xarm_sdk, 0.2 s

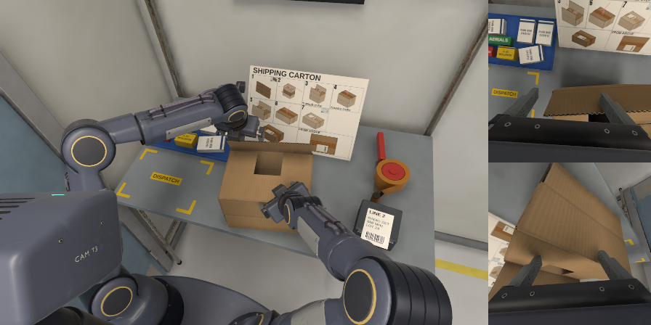R 433 -106 1060, 53 40 -74, -74 64 -19, 100. L 566 39 1135, 36 9 -93, 3 -100 -8, 109. Base. Camera -8 -233 1832, 55 27 -79, 31 -94 -10
right.set_servo_cartesian([432.6, -106.0, 1060.4, -166.0, 40.1, -121.7])
right.set_gripper_position(777)
left.set_servo_cartesian([565.9, 38.9, 1135.3, -174.9, -21.4, 0.0])
left.set_gripper_position(841)
base.move(0.0, 0.0, 0.0)

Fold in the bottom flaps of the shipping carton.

right.set_servo_cartesian([434.5, -107.1, 1057.8, -166.9, 40.0, -122.7])
right.set_gripper_position(774)
left.set_servo_cartesian([535.9, 37.1, 1117.4, -174.9, -11.6, -0.5])
left.set_gripper_position(842)
base.move(0.1, 0.1, 0.0)
